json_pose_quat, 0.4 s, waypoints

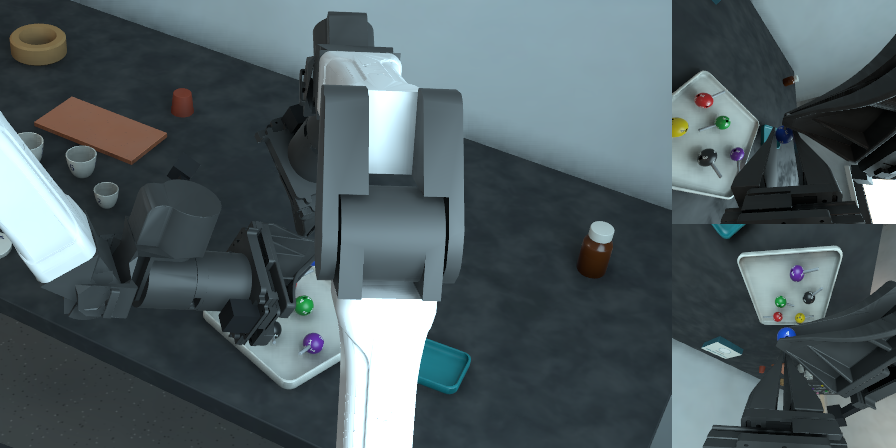R 474 -95 137, 34 42 -84, -80 60 -2, 3. L 461 -105 119, 63 -71 -31, -1 -41 91, 22. Camera -386 -380 852, 76 22 -61, 34 -94 8
{"right": {"position": [0.474, -0.095, 0.137], "rotation": [0.256, -0.430, 0.858, 0.115], "gripper": 0.003}, "left": {"position": [0.461, -0.105, 0.119], "rotation": [0.514, 0.789, 0.180, 0.284], "gripper": 0.022}}

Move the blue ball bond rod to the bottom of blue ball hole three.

{"right": {"position": [0.477, -0.093, 0.136], "rotation": [0.262, -0.426, 0.857, 0.121], "gripper": 0.000}, "left": {"position": [0.464, -0.103, 0.118], "rotation": [0.513, 0.792, 0.178, 0.280], "gripper": 0.017}}
